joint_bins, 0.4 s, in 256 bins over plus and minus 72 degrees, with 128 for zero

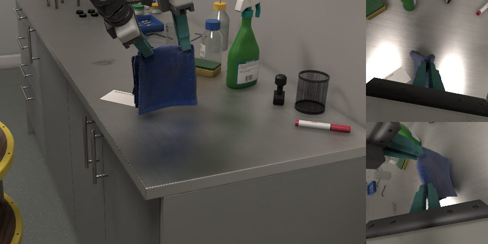R joints -4 23 29 111 -2 14 22, 604 170 1089, 42 54 -73, 22 -84 -50, 7. L joints -12 30 -17 79 -4 60 13, 702 204 1091, 20 5 -98, 25 -97 0, 9. Camera 552 -1176 1526, 10 90 -43, 99 -10 3

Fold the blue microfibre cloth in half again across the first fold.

135 129 133 129 130 128 124 15 125 130 127 127 126 128 131 15
